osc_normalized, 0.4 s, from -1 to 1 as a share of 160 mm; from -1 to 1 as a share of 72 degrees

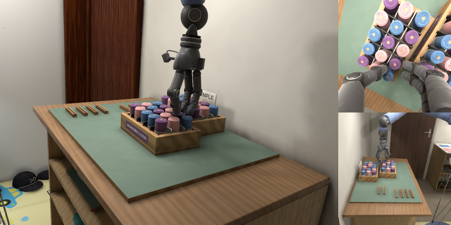R 761 -144 119, -6 -6 -100, 74 66 -9, 37, tips 0 -31 177, 15 30 178, -15 29 178. Base. Camera 479 -918 339, 29 92 -28, 96 -28 8

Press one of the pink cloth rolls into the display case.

[0.005, 0.001, 0.053, 0.000, 0.000, 0.000, 0.51, 0.000, 0.000, 0.000, 0.000, 0.000, 0.000, 0.000, 0.000, 0.000, 0.000, 0.000, 0.000]
